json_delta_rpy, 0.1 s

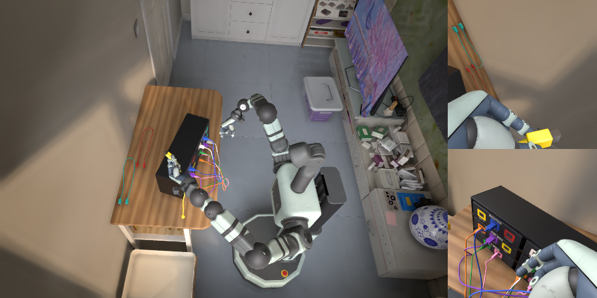R 344 -374 324, -9 51 -85, 97 -17 -20, 21, tips 13 16 104, 13 63 105, 5 37 62, -8 34 56. L 605 -46 641, 28 -84 47, -54 26 80, 4, tips 10 -26 106, 13 -47 107, 5 -38 54, -9 -36 48. Base. Camera 479 578 1658, -7 -55 -83, -100 5 5

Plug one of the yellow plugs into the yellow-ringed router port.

{"left": {"position": {"x": -5.2, "y": -4.7, "z": -5.7}, "rotation": {"roll": 0.3, "pitch": 0.5, "yaw": 0.2}, "grip": 0.00}}
